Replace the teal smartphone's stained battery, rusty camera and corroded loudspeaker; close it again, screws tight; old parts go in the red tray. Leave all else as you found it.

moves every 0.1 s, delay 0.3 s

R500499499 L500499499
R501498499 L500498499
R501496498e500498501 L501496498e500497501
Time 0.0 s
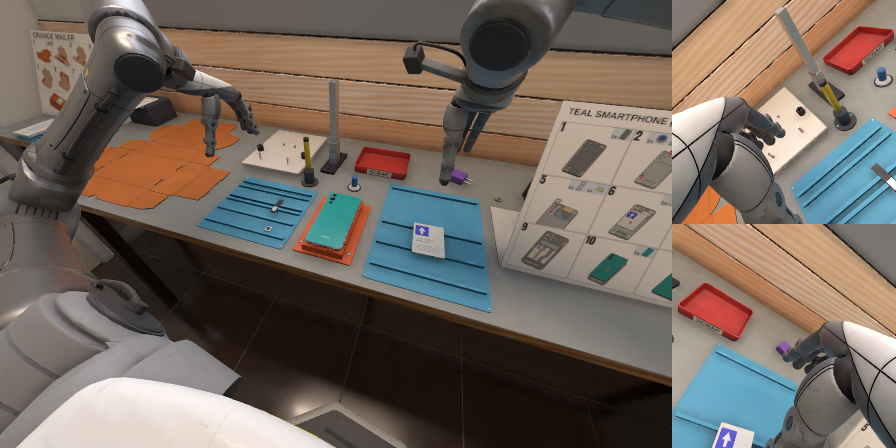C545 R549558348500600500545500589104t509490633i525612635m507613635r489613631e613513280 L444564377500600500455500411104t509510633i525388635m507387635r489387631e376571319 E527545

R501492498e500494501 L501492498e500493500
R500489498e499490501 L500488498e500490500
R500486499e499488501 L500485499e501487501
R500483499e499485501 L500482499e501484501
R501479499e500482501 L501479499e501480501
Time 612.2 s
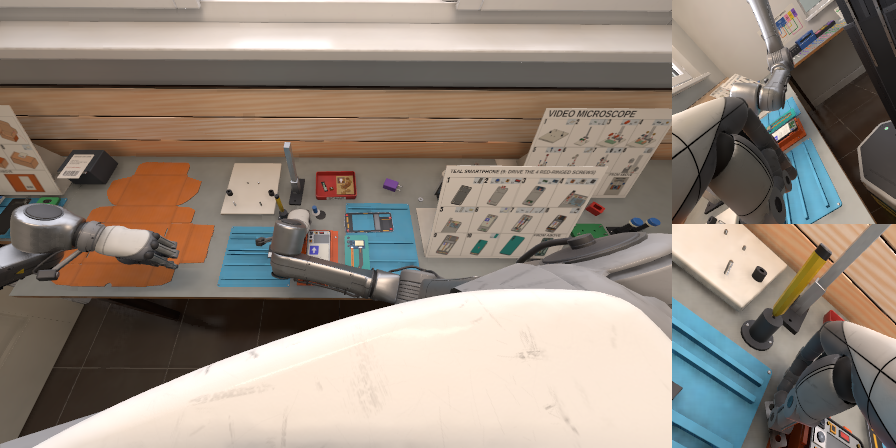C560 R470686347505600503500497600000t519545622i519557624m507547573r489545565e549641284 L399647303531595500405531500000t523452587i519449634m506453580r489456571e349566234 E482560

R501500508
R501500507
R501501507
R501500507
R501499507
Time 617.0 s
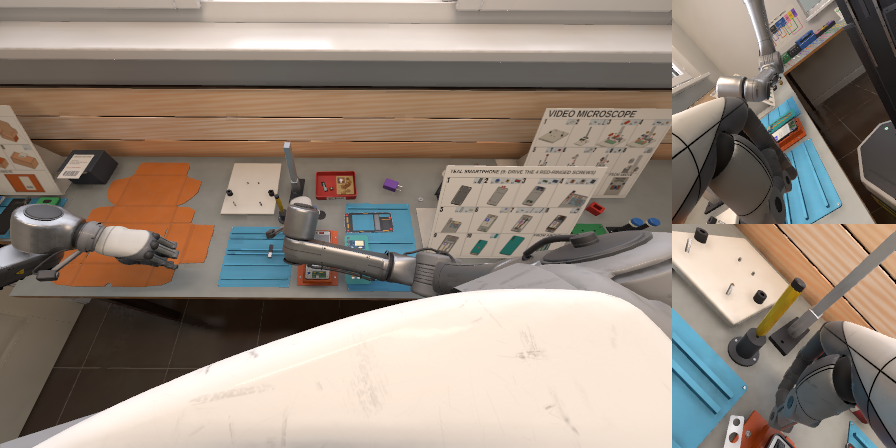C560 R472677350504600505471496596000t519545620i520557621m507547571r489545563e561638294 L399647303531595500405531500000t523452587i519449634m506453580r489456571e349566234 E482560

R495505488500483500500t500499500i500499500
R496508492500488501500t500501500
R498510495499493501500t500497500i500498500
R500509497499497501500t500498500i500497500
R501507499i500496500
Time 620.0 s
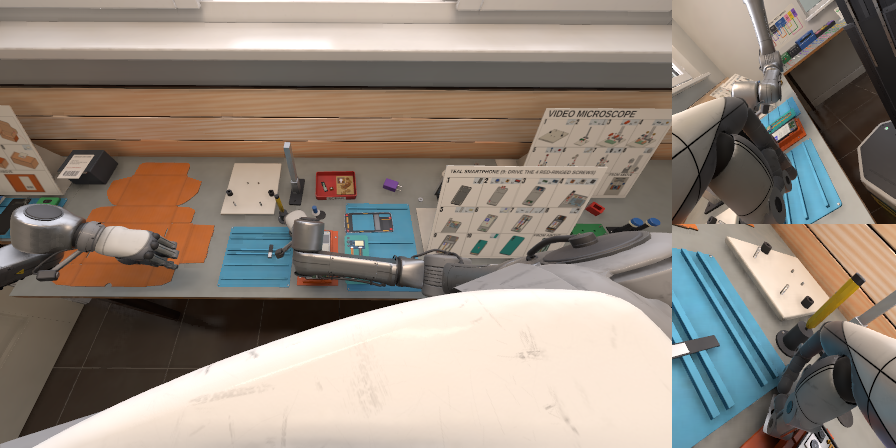C560 R469687344503600505453497588000t518539621i521561622m507550565r489547558e564638293 L399647303531595500405531500000t523452587i519449634m506453580r489456571e349566234 E482560

R501500499t505523487i506479484m500501500r500501500
Rt503517492i504484489m500500497r500501497
Rt502511495i503489493m500500497
Rt501505498i502495497m500501497r500501497
Rt500499500i501500500m500501497r500501498
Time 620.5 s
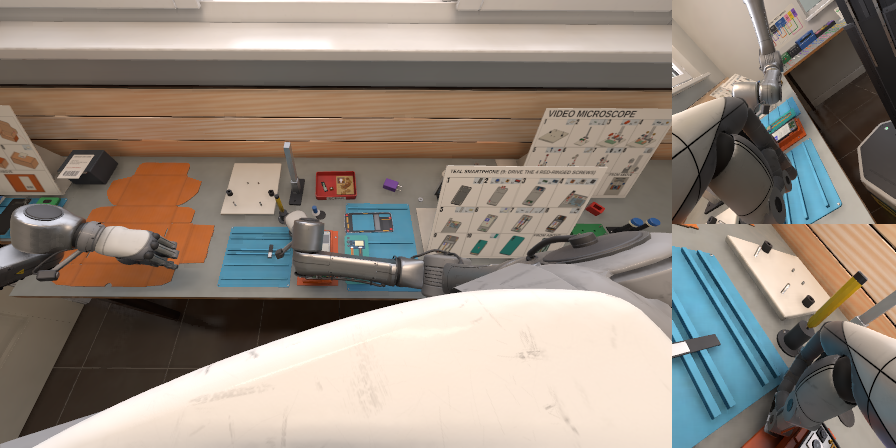C560 R469687344503600505453497588000t519544619i521554619m507548570r489546562e564638292 L399647303531595500405531500000t523452587i519449634m506453580r489456571e349566234 E482560

Rt499494502i500506503m500501497r500501498
R501500500t498492502i498508503m500501500r500501500
Rm500499504r500499503
R502501499t501506498i501491495m500499506r500498505
Rt504519492i505478486
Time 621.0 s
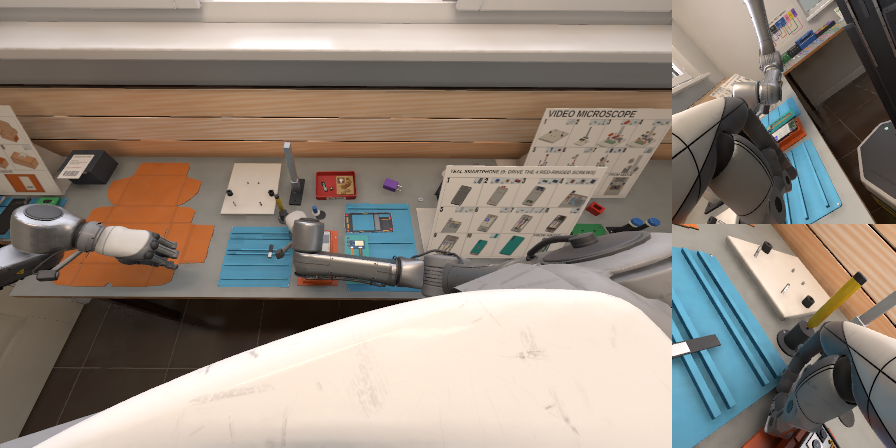C560 R469687344503600505453497588000t518541619i521558621m507549565r489547558e564638292 L399647303531595500405531500000t523452587i519449634m506453580r489456571e349566234 E482560

R502501500t506526487i506474481m500500501r500500501
R500500502t504520490i504482487m500501497r500501498
R500500504t503514494i504487492m500500497r500501497
R500501504t502509497i502492495m500501497
R500500504t501503499i502498498m500501497r500501498
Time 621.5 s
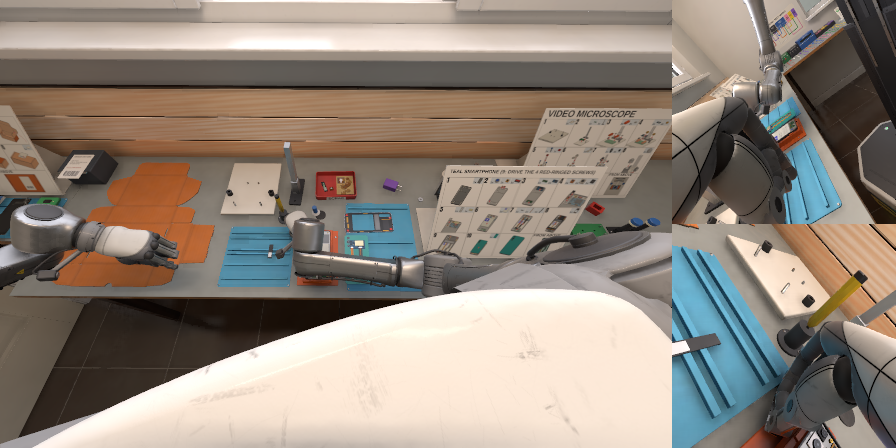C560 R469687345503600505453497588000t519543618i521554618m507549569r489546562e564638293 L399647303531595500405531500000t523452587i519449634m506453580r489456571e349566234 E482560

R501500504t499497501i500503501r500501498
R501501505t498491503i499508504m500501498r500501498
R501501506i499507504m500499502r500500501
R502501507t501506499i501493497m499498505r500498504
R503502507t504520491i504481487m499498505
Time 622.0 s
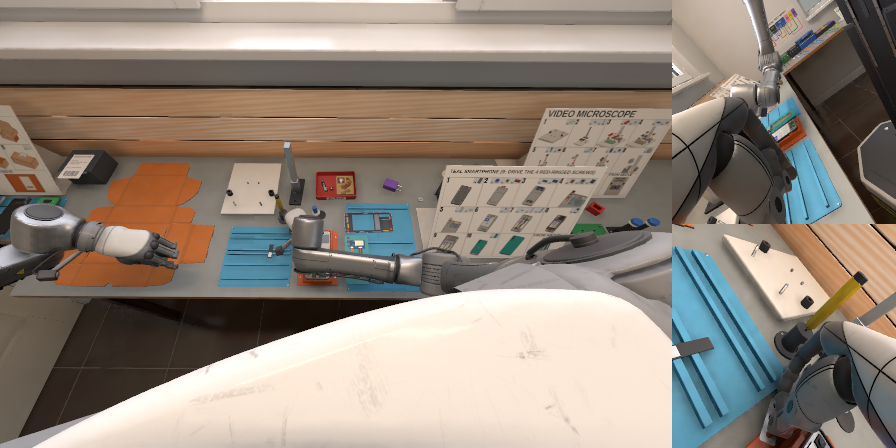C560 R468687347503600505453497588000t519542619i521556619m507550565r489547559e563638294 L399647303531595500405531500000t523452587i519449634m506453580r489456571e349566234 E482560

R503502507t506528486i505475481r500499502
R501500507t504521490i504483487m500501498r500501498
R501499505t503514494i504488492m500501497
Rt502509497i502492495r500501497
Rt501503499i502498498m500501497r500501498
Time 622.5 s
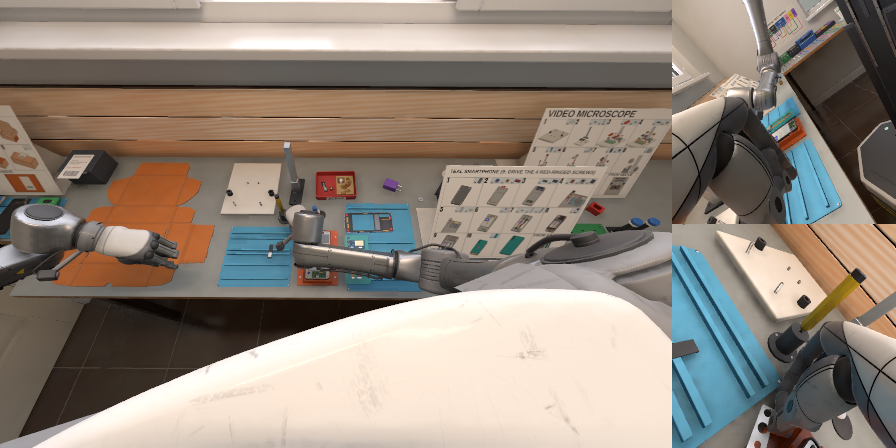C560 R468688351503600505453497588000t519543618i521554618m507548569r489546561e562637296 L399647303531595500405531500000t523452587i519449634m506453580r489456571e349566234 E482560

Rt499497501i500503501r500501498
Rt498491503i499508504m500501498
Ri499507504m500499502r500500502
Rt500501500i501498499m500498505r500498504
Rt503515494i504482489m500498506r500498505
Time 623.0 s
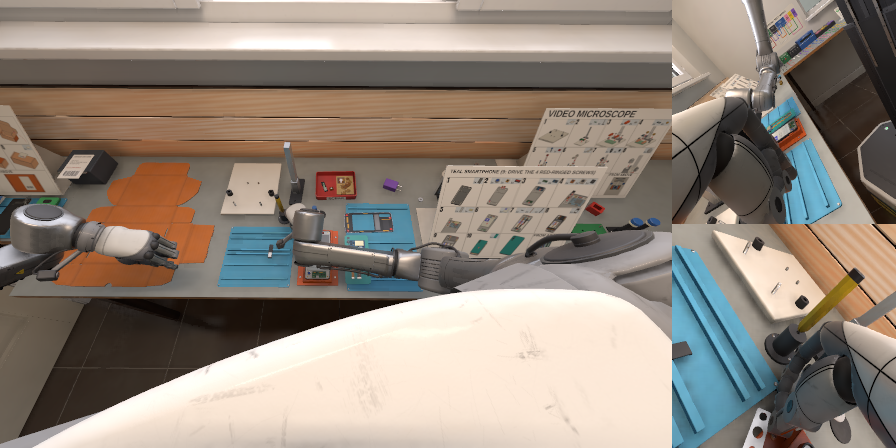C560 R468688351503600505453497588000t518541619i521557620m507550565r489547558e562637296 L399647303531595500405531500000t523452587i519449634m506453580r489456571e349566234 E482560

Rt505527487i505473481m500499503r500499502
R501500500i505480485m500501500r500501500
Rt503516493i504485490m500500497r500501497
Rt502510496i503490494m500501497
Rt501505498i502495497m500501497r500501497
Rt500499500i501501500m500501497r500501498
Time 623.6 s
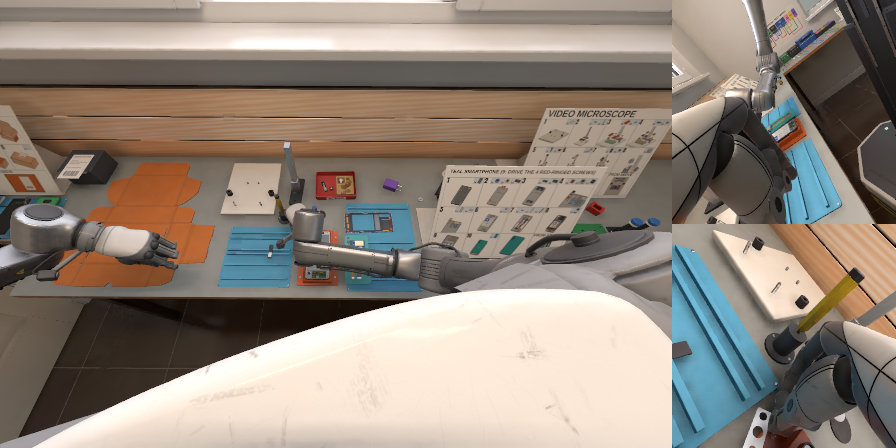C560 R468688351503600505453497588000t519544618i521554619m507548569r489546562e562637296 L399647303531595500405531500000t523452587i519449634m506453580r489456571e349566234 E482560

Rt499493502i500506503m500501497r500501498
Rt498491503i498508504m500500501r499500500
Rt500498501i500501500m500499505r500499503
Rt503513494i503485490m500499506r500498505
Rt505526487i505474480m500499503r500499503
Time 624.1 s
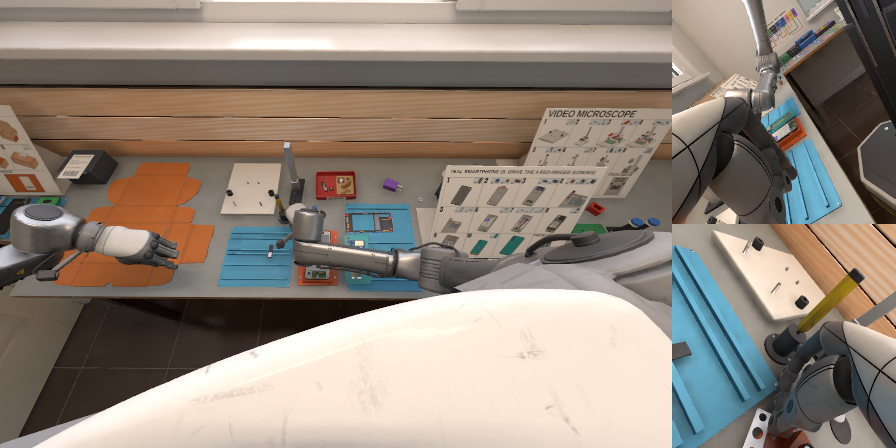C560 R468688351503600505453497588000t518541619i521558621m507549564r489547558e562637296 L399647303531595500405531500000t523452587i519449634m506453580r489456571e349566234 E482560

Ri506480485m500500499
Rt503516494i504486491m500500497r500501497
Rt502510496i503490494
Rt501504499i502495498m500501497
Rt500498501i501501501m500501497r500501498
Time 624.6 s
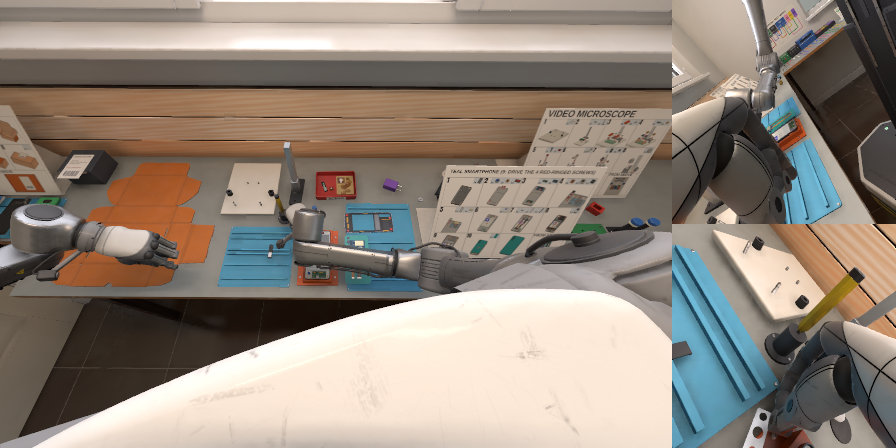C560 R468688351503600505453497588000t519544618i521554618m507548569r489546562e562637296 L399647303531595500405531500000t523452587i519449634m506453580r489456571e349566234 E482560

Rt499492502i500506503m500501497r500501498
Rt498491503i498508504m500500501r500501500
Rt500499501i500501500m500499505r500499503
R501499499t502512495i502486491m500499506r500498504
R502498499t504517493i504481488m500500503r500499502
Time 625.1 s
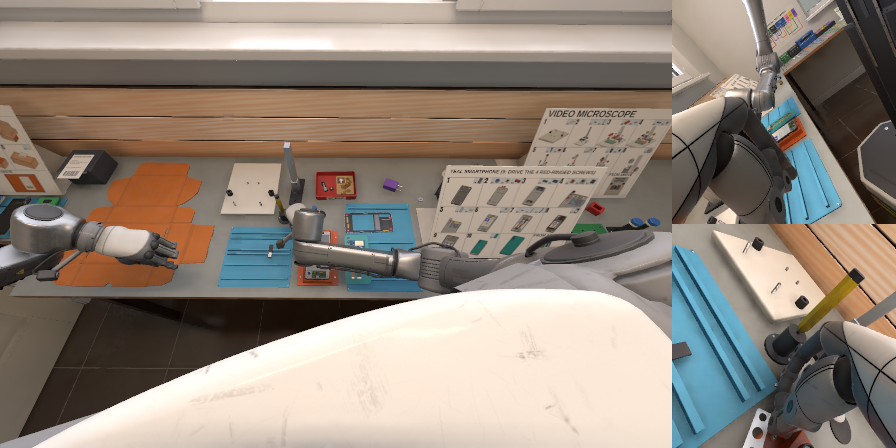C560 R468688351503600505453497588000t518540619i521558621m507549564r489547558e562637296 L399647303531595500405531500000t523452587i519449634m506453580r489456571e349566234 E482560

R501495499t502511496i502490495m500501500
R501491498501500500500t501504499i502496499m500501497r500501497
R501490496501501499500t500498501i501501501
R502492492501502499500t499492503i500507504m500501497
R502495489501503499500m500500501r500500501
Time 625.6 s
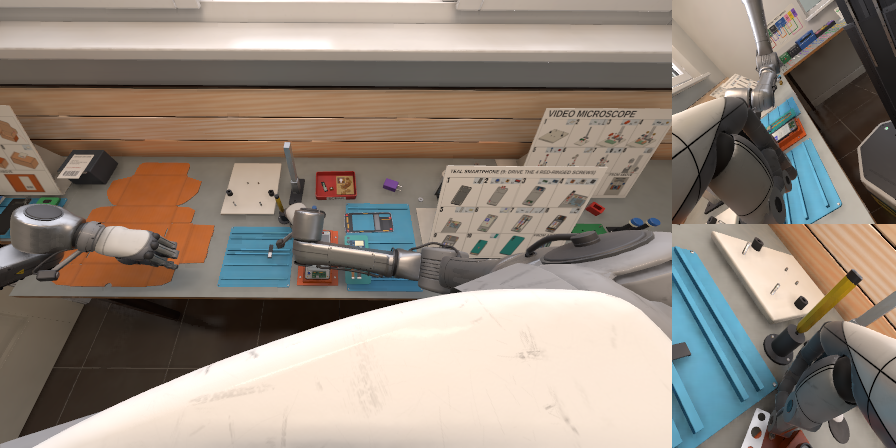C560 R468686351503600505453497588000t519543619i520554619m507549569r489546561e562637296 L399647303531595500405531500000t523452587i519449634m506453580r489456571e349566234 E482560

R503496487501504498500t500498501i499502501m500499504r500499504
R503497487501505498500t501507498i500493497
R503499486501505498500t502511497i501489495m500499502r500500502
R503500488501504498500m500500499r500500499
R502502491t501503499i501497499m500500497r500501497
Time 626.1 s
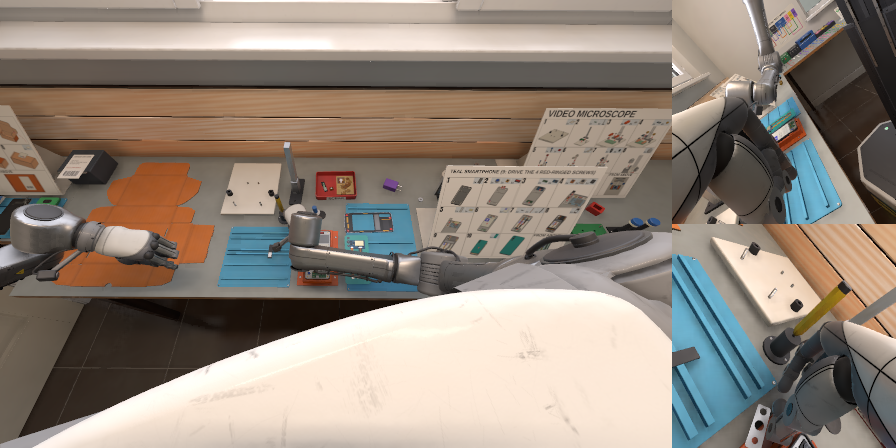C560 R469683347506600507457496590001t518537621i521559622m507549569r489546561e561639292 L399647303531595500405531500000t523452587i519449634m506453580r489456571e349566234 E482560

R502503495500501499500t499497501i499504502
R502503498t499495502i499505503m500500499r500501500
R501502499t499496501i499504502m500500503r500499503
Rt500502499i500497499m500499504r500498504
Rt502509497i502491496m500500503r500499502
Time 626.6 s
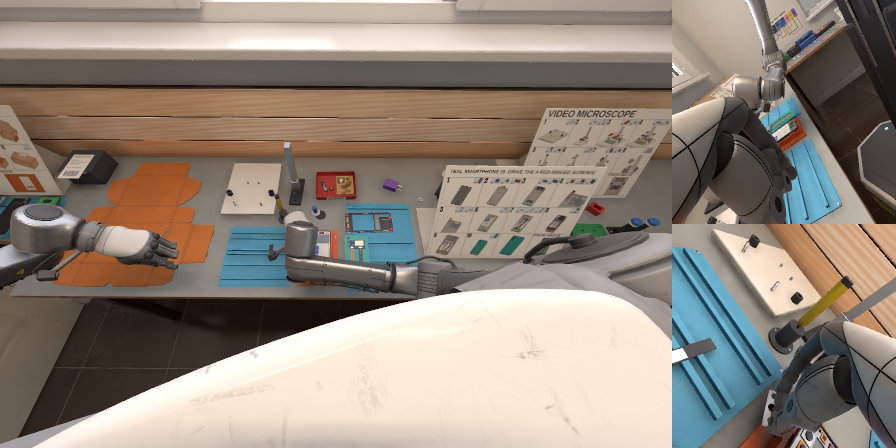C560 R470684342508599508462496592000t518541620i521556621m507548567r489547560e560640289 L399647303531595500405531500000t523452587i519449634m506453580r489456571e349566234 E482560

Rt502509497i502491495m500500499r500500499
Ri501494497m500501498r500501498
R501500500t500500501i499501500m500500497r500501497
R501503500t499496502i498504502m500501498
R501505501m500500501r500500501
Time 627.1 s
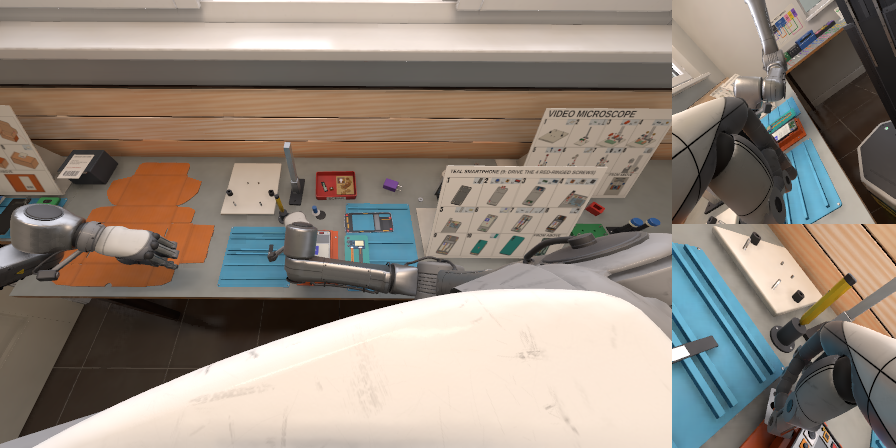C560 R470685342509599508462496592000t519542620i522554621m507548570r489546562e560640289 L399647303531595500405531500000t523452587i519449634m506453580r489456571e349566234 E482560

R501505501t500499500i499500500m500499504r500499503
R500504500t501506498i501494497
Rt502509497i502491496m500500501r500500501
Rm500501498r500501498
R502502500
